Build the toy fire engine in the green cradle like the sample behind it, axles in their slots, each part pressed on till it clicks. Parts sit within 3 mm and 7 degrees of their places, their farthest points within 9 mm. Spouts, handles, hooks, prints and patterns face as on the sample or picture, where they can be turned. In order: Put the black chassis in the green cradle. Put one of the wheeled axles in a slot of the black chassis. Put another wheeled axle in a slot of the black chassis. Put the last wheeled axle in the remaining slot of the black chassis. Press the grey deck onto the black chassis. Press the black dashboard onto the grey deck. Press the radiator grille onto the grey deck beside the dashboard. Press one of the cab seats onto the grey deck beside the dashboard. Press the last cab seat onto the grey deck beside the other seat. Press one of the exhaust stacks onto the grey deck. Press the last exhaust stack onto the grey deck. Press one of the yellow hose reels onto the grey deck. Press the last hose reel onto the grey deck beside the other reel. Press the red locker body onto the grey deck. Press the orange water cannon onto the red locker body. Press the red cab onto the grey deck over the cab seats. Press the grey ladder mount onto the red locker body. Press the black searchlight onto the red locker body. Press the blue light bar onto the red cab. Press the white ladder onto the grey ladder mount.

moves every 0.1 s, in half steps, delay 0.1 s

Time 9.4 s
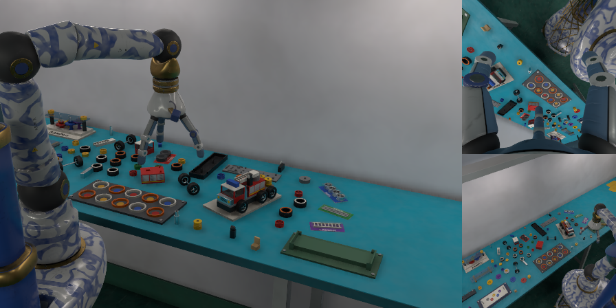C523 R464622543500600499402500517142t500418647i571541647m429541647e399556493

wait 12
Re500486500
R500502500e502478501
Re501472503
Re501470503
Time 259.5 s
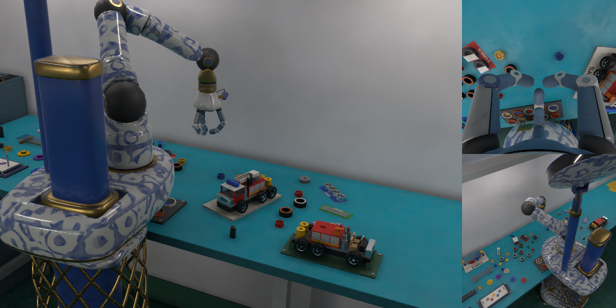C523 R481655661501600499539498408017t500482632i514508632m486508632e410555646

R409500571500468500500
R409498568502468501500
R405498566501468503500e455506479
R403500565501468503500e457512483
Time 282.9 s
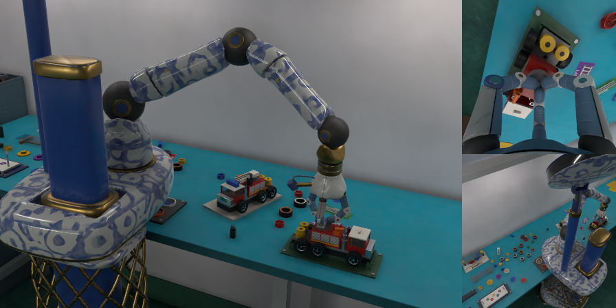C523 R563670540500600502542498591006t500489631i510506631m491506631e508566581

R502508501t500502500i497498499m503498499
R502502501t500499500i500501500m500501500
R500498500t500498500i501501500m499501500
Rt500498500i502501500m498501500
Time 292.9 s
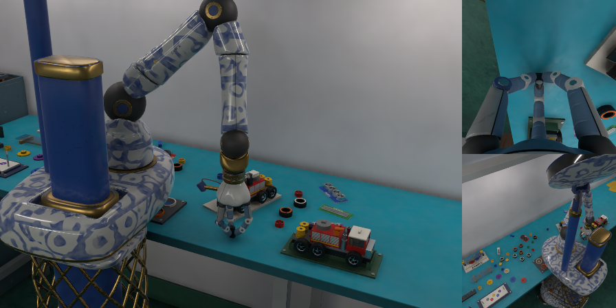C523 R504685556499600499575501566011t500487646i512507646m489506646e493545581

R500498500i490493494
R500486500
R503468499
R510446499
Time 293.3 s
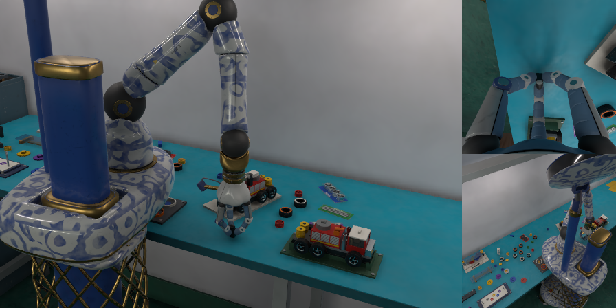C523 R504684555499600499575501566011t500487646i512507646m488506646e492545582

R521428496500502500500
R541418493502514501500t500510495i488492492m511495494
R557418489501528503500t500511495i486491491m513494493e476490555
R558438487501548503500t500512494i485490490m514493492e496506548
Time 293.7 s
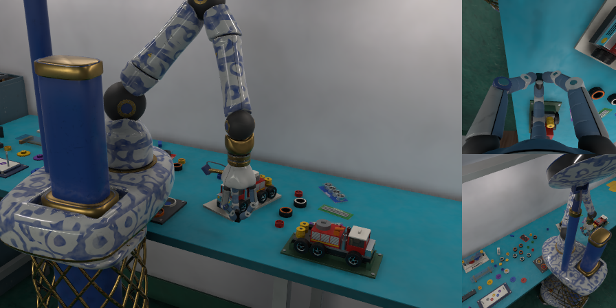C523 R509670555500600500578501563011t500487646i512507646m488507646e485538591

R550460489499562502500e511516538
R543472490500570500500e517522530
R540478490500572500500
R540482490502572501500
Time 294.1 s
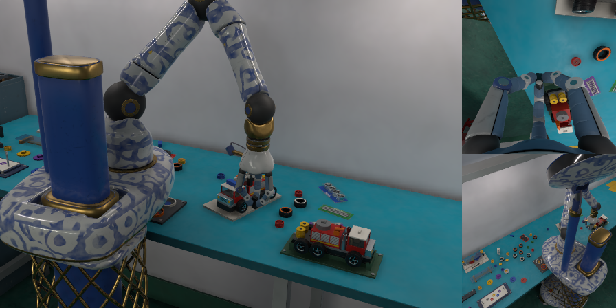C523 R520660552499600500596501526011t500487646i512507646m489507646e485541599

R542486491503570499500
R543488490501570498500
R542490491500570500500e526534519
R542492491500570500500e527538518
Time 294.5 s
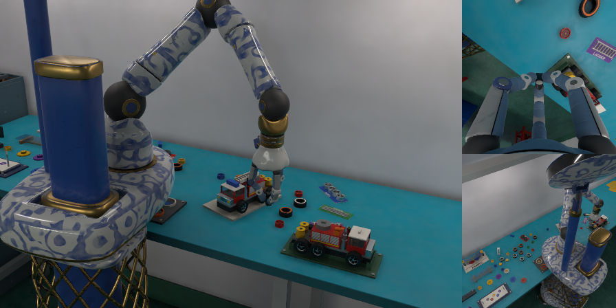C523 R529657550499600501597501475011t500487646i512507646m489507646e490546603

R544494491501570498500e527536513
R543496490501570498500
R543498490500572500500
R544500491500572500500
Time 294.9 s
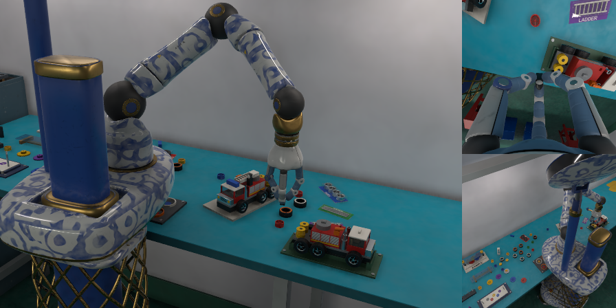C523 R538655548500600501572501431011t500487646i512507646m489507646e496554606

R544498491501570498500
R543500490501570498500e522540501
R543500490500570500500
R544500491498570499500
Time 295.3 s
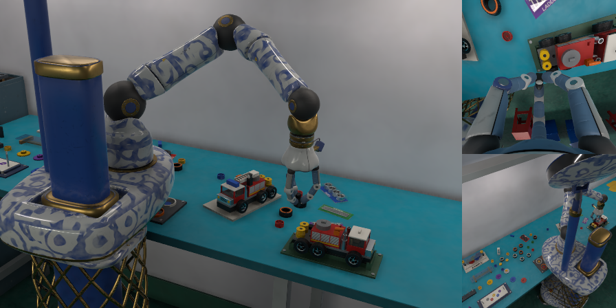C523 R547655546501600501529500404011t500487646i512507646m489507646e501562606

R544498491498572499500
R543498490500572500500
R543500490501570498500e522538490
R543500490499570497500
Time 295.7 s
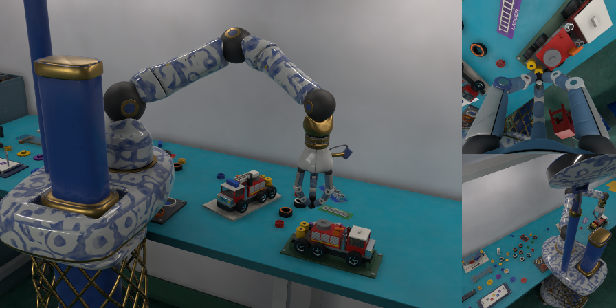C523 R556655544501600499477499403011t500487646i512507646m489507646e506570604

R544500491498570499500
R544502491500566500500
R545504489500558500500
R548514488498544499500i486489490
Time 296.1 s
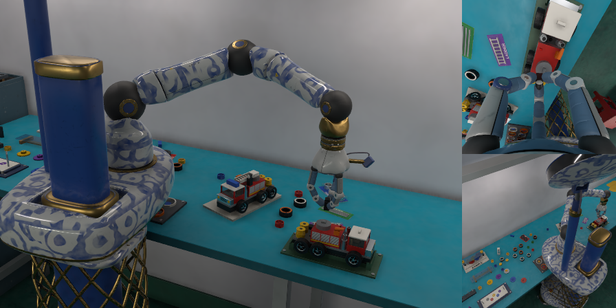C523 R566655542501600498434499425011t500487646i512507646m489507646e510577601

R544526491498528499500
R527528492501514498500
R511524497
R502514501
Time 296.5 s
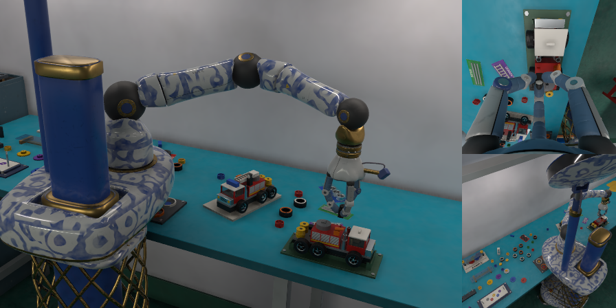C523 R574660540500600497418499443011t500487646i512507646m489507646e513584594

hold
hold
hold
hold
R500504500501500498500
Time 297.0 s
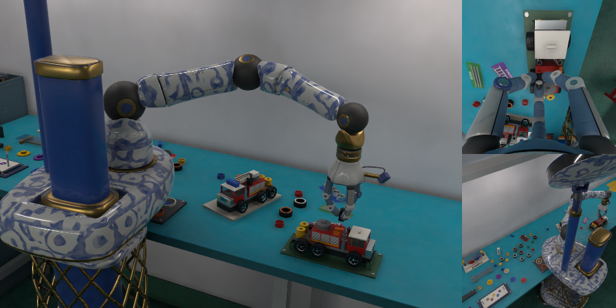C523 R574662540501600498418499443011t500487646i512507646m489507646e514585594

R498510499
R498512499501498498500e503512502
R498512499
R500512500
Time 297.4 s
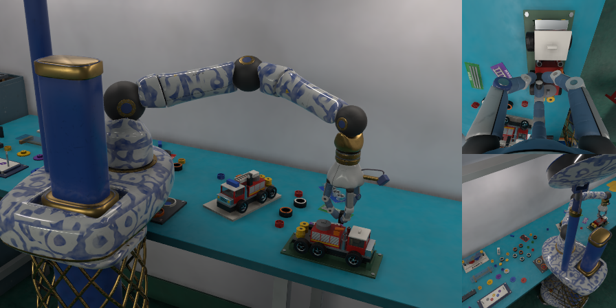C523 R574664540502600498419501442011t500487646i512507646m489507646e514586594

R500512500
R500512500
R500512500
hold
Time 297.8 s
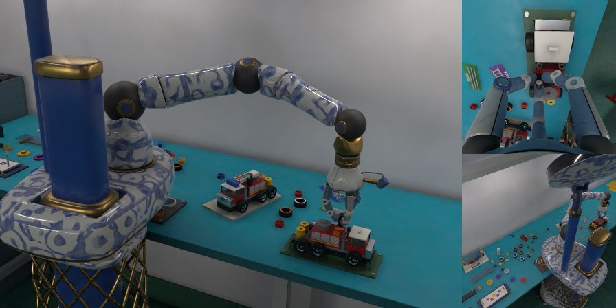C523 R574666540502600498419501442010t500487646i512507645m489506645e514587594

Rt501512494m512493494
hold
R498508499
R498510499t501515492i482488489m515491491
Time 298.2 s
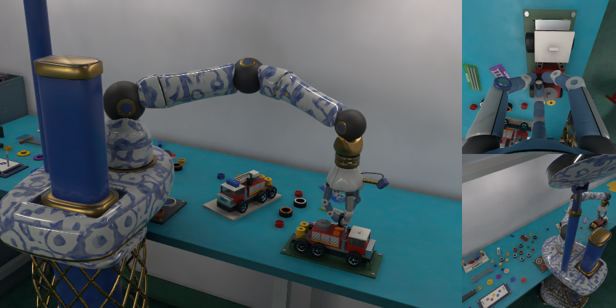C523 R574666540502600498419501442010t500487646i512507645m489506645e514587594

R500514500t501523486i473483480m524486483
R500520500t501525484i471482477m526485480
R498524499t501525484
R498528499t501524485m525486482
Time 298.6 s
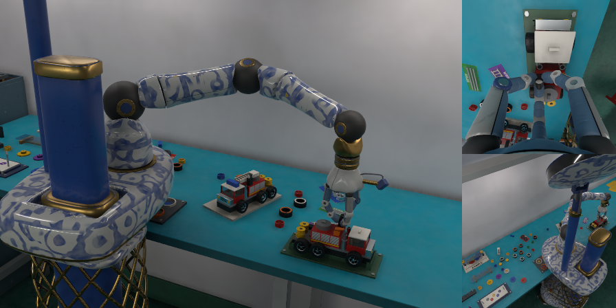C523 R574667540503600498419501442008t500488645i512506645m491506644e514588594

R497530501i470484477m526485480
R497532501
R498530499
hold
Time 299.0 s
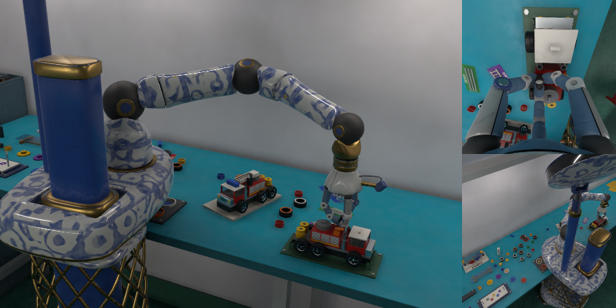C523 R574668541503600498419501442006t500488645i511507644m493505642e514588595

R501526498
hold
Rt500518490i478486485m519489488
R501518498t500506497i492495496m507496497
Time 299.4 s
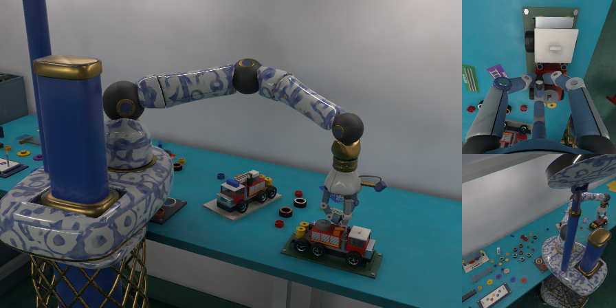C523 R574668541503600498419501442006t500488645i511508644m493505642e514588595

R501508498t500499500i501500500m500500501
R501502498t500499500m499501500
R501498498t500499500i501500500m499501500
R501498498t500498500i502501500m499501500
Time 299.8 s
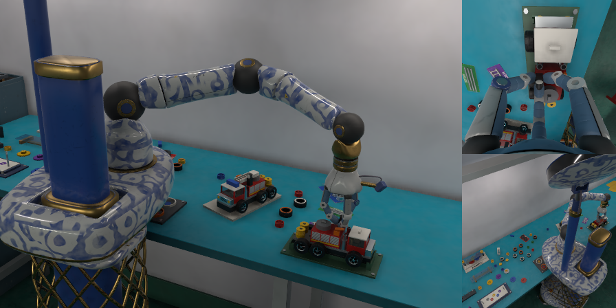C523 R574668540502600498419501442011t500486646i512509645m491506643e514588595

Rt500494500i506502500m495503501
Rt500491500i509504501m490506502
Rt500491501i507503502m489506503
Rt500495501m493504503
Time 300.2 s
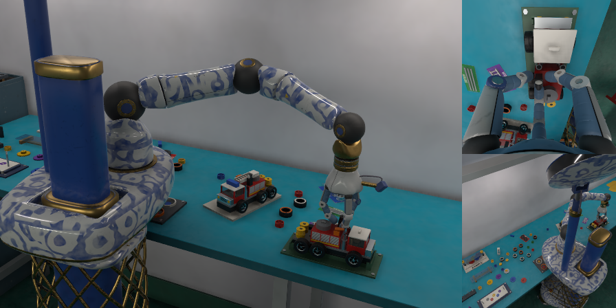C523 R574668540502600498419501442024t500479646i518511645m485509644e514588594

R500498500t500499501
R500486500m497502502
R499468502
R493446508
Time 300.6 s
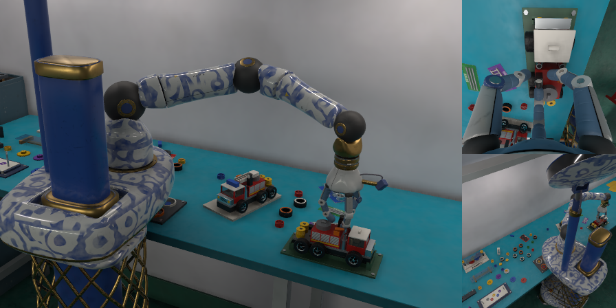C523 R574666540502600498419501442032t500476647i521512647m480512647e514587594

R485436522t500501499i499499499m501499499e485462526
R463452557500494500500t500501500i499499500m501499500e472458565
R443476592502486501500e456458597
R431492610502470501500e444458606
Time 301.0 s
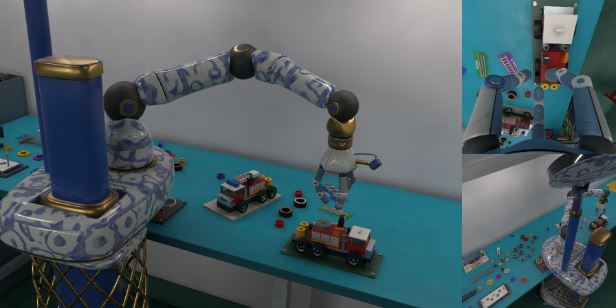C523 R569655548503600499420501440030t500477646i520512646m480511647e510579601

R428500611500454500500e437460600
R431502601499440502500e435458583
R438502589499432502500e438462564
R446502580501426503500e445464549
